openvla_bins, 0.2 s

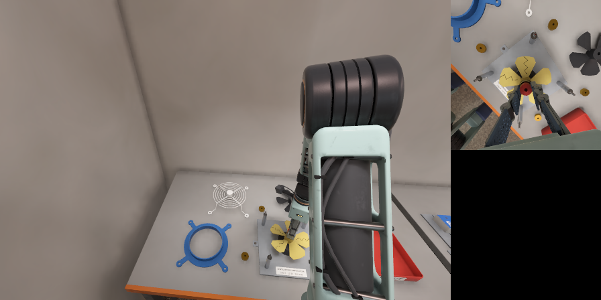R 251 301 697, 1 81 58, 44 -53 73, 27. Base. Camera 1575, 0 -81 -58

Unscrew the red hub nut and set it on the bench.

128 128 128 128 54 75 36 128 128 128
